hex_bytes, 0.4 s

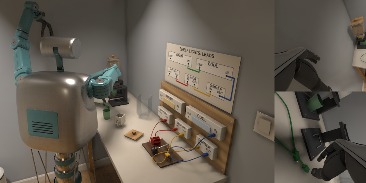R -248 642 1559, 27 91 -32, 75 1 66, 13, tips 16 27 124, 16 67 125, 6 43 74. L -687 121 1603, 0 100 0, -21 0 -98, 96, tips 15 12 123, 21 -106 124, 4 -106 125. Base. Camera 706, 0 34 94, 100 0 0

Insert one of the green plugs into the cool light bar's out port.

8447E096079C966743DDE800800800800800800800800800800800800800800800000800800800800800800800800800800800800
